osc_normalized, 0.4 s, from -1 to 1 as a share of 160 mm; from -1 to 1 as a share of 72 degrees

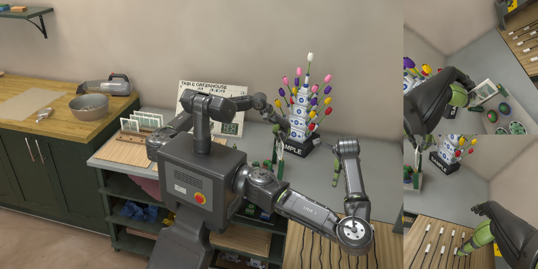R 333 -419 254, 0 0 -100, 100 0 0, 96, tips 15 -12 123, 21 106 124, 4 106 125, -13 107 122, -28 104 102. L 516 -120 214, 0 -6 -100, -51 86 -5, 0, tips 16 -38 124, 24 -53 125, 7 -52 125, -10 -43 56, -22 -42 51. Base. Camera -782 -531 1065, 71 47 -53, 54 -84 -1

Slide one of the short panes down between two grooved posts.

[0.000, 0.000, 0.000, 0.000, 0.000, 0.000, -1.00, 0.000, 0.000, 0.000, 0.000, 0.000, 0.000, 0.000, 0.000, 0.000, 0.000, 0.000, 0.000, 0.000, 0.000, 0.000, 0.004, -0.002, -0.286, -0.003, -0.004, 0.007, 1.00, 0.000, 0.000, 0.000, 0.000, 0.000, 0.000, 0.000, 0.000, 0.000, 0.000, 0.000, 0.000, 0.000, 0.000, 0.000, 0.000, 0.000, 0.000]
